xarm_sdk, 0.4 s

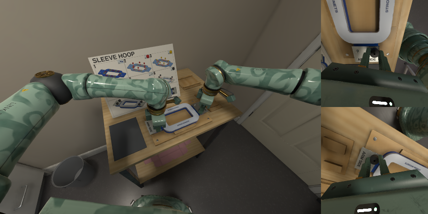R 541 -173 47, 0 1 -100, -93 37 0, 24. L 419 42 48, 0 0 -100, -96 -27 0, 24. Base. Head 5 48. Camera 164 7 472, 66 6 -75, 9 -100 0
right.set_servo_cartesian([540.8, -173.4, 47.5, 180.0, 0.5, -111.8])
right.set_gripper_position(183)
left.set_servo_cartesian([419.5, 42.5, 48.0, 179.9, -0.1, -74.4])
left.set_gripper_position(184)
base.move(0.0, 0.0, 0.0)
head.move(5.1, 48.4)

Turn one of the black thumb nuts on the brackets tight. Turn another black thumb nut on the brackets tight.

right.set_servo_cartesian([540.5, -173.5, 47.9, 179.3, 0.1, -166.3])
right.set_gripper_position(111)
left.set_servo_cartesian([419.7, 42.4, 48.3, 180.4, 0.1, -128.9])
left.set_gripper_position(112)
base.move(0.0, 0.1, 0.0)
head.move(4.9, 48.4)
